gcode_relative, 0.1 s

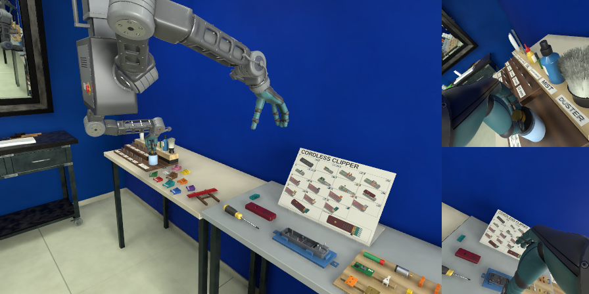R 392 -509 1339, 0 0 -100, 100 0 0, 96, tips 15 -12 123, 21 106 124, 4 106 125, -13 107 122. L 326 472 970, -1 2 -100, 17 -99 -2, 20, tips 15 -29 124, 24 -65 125, 6 -63 124, -10 -43 56. Base. Camera -246 -1175 1534, 53 79 -30, 83 -55 3

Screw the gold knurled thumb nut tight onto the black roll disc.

T2 G91 G1 X-0.4 Y0.9 Z0.0 A0.2 B-0.2 C-9.0 S4.8
T2 M100 (thumb) 0.0 -1.1 0.0
T2 M100 (index) 0.0 0.9 0.0
T2 M100 (middle) 0.0 0.9 0.0
